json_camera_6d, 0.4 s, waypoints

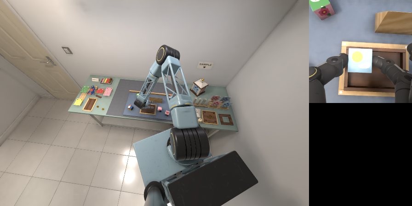R -112 14 1260, 6 5 100, 99 10 -7, 39, tips 0 -33 176, 30 95 176, 0 29 178, -30 95 176. Base. Head -22 57. Camera 1154, 0 -54 -84
{"arm": {"position": [-0.112, 0.014, 1.260], "rotation": [0.102, -0.994, 0.041, 0.993, 0.099, -0.069], "gripper": 0.039, "thumb": [0.000, -0.033, 0.176], "index": [0.030, 0.095, 0.176], "middle": [0.000, 0.029, 0.178], "ring": [-0.030, 0.095, 0.176]}, "base": [0.000, 0.000, 0.000], "head": [-0.382, 0.999]}

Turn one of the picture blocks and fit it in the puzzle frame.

{"arm": {"position": [-0.113, 0.016, 1.262], "rotation": [0.116, -0.993, 0.033, 0.992, 0.114, -0.061], "gripper": 0.025, "thumb": [0.000, -0.021, 0.173], "index": [0.030, 0.095, 0.176], "middle": [0.000, 0.011, 0.173], "ring": [-0.030, 0.095, 0.176]}, "base": [0.000, 0.000, 0.000], "head": [-0.381, 0.999]}
